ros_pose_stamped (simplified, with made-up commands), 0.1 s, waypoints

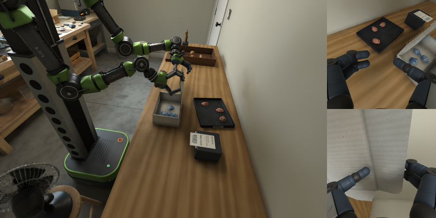R 663 -27 1051, 100 0 -7, 7 0 100, 48, tips 0 -32 129, 12 33 131, -12 33 131. L 673 217 981, 63 -53 -57, -64 -77 0, 47, tips 0 33 130, 12 -32 131, -12 -32 131. Base. Camera 651 -719 1476, -9 75 -66, 99 16 5
right_pose: {position: {x: 0.6626, y: -0.0268, z: 1.0511}, orientation: {x: 0.518, y: 0.516, z: 0.482, w: 0.483}}
right_gripper: {position: 0.0481}
right_thumb: {thumb_x: 0.0000, thumb_y: -0.0324, thumb_z: 0.1285}
right_index: {index_x: 0.0115, index_y: 0.0326, index_z: 0.1309}
right_middle: {middle_x: -0.0115, middle_y: 0.0329, middle_z: 0.1309}
left_pose: {position: {x: 0.6734, y: 0.2169, z: 0.9815}, orientation: {x: 0.834, y: -0.302, z: 0.434, w: 0.158}}
left_gripper: {position: 0.0473}
left_thumb: {thumb_x: 0.0000, thumb_y: 0.0328, thumb_z: 0.1297}
left_index: {index_x: 0.0115, index_y: -0.0317, index_z: 0.1309}
left_middle: {middle_x: -0.0115, middle_y: -0.0315, middle_z: 0.1311}
base: {forward: 0.0000, left: 0.0000, turn_left: 0.000}

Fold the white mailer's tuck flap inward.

right_pose: {position: {x: 0.6485, y: -0.0273, z: 1.0424}, orientation: {x: 0.430, y: 0.430, z: 0.562, w: 0.561}}
right_gripper: {position: 0.0478}
right_thumb: {thumb_x: 0.0000, thumb_y: -0.0335, thumb_z: 0.1299}
right_index: {index_x: 0.0115, index_y: 0.0325, index_z: 0.1311}
right_middle: {middle_x: -0.0115, middle_y: 0.0324, middle_z: 0.1306}
left_pose: {position: {x: 0.6737, y: 0.2169, z: 0.9813}, orientation: {x: 0.838, y: -0.298, z: 0.432, w: 0.152}}
left_gripper: {position: 0.0475}
left_index: {index_x: 0.0115, index_y: -0.0312, index_z: 0.1312}
left_middle: {middle_x: -0.0115, middle_y: -0.0325, middle_z: 0.1312}
base: {forward: -0.0003, left: 0.0000, turn_left: 0.000}
